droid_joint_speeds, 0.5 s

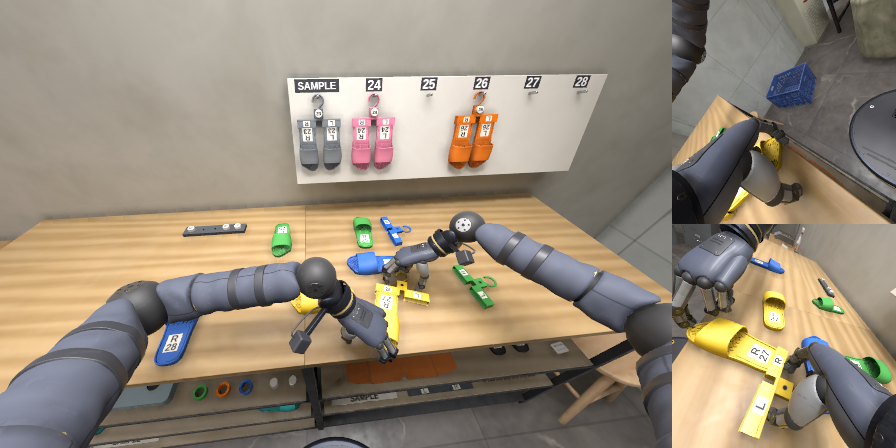R joints 61 53 -69 92 108 -67 -41, 492 -191 20, -24 8 -97, 29 96 1, 62, tips 14 9 124, 17 86 125, 5 86 125, -10 40 66, -21 39 60. L joints 62 23 -81 113 80 -62 -32, 339 -68 15, 7 -5 -100, 41 91 -1, 65, tips 15 -9 124, 25 -85 125, 15 -93 125, -10 -40 66, -22 -39 60. Torso joints 670. Base. Head -1 40. Camera 135 -1 541, 77 -1 -64, -2 -100 0

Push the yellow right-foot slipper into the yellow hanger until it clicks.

[0.00, 0.00, 0.00, 0.01, 0.00, 0.00, 0.01, 0.57, 0.000, 0.026, -0.003, -0.005, -0.011, 0.000, 0.000, -0.012, -0.002, 0.000, 0.000, -0.009, -0.001, 0.000, -0.004, -0.01, 0.02, 0.00, 0.04, -0.02, 0.00, 0.03, 0.49, 0.000, 0.000, 0.000, 0.000, 0.000, 0.000, -0.007, 0.019, -0.004, 0.000, 0.000, 0.000, 0.000, 0.000, 0.000, 0.000, 0.000, 0.000, 0.000, 0.00, 0.00]
